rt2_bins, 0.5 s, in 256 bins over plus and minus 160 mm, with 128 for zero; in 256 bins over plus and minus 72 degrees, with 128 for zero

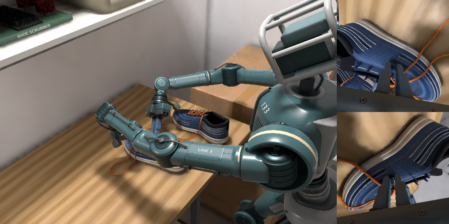R 542 -22 81, -19 74 -65, -82 24 51, 10. L 557 67 88, -40 -36 -85, 90 5 -44, 10. Base. Camera 24 884 919, 37 -73 -57, -90 -43 -3

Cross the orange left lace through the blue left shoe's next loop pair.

0 129 129 127 125 138 119 251 129 128 127 133 132 137 255 128 128 128
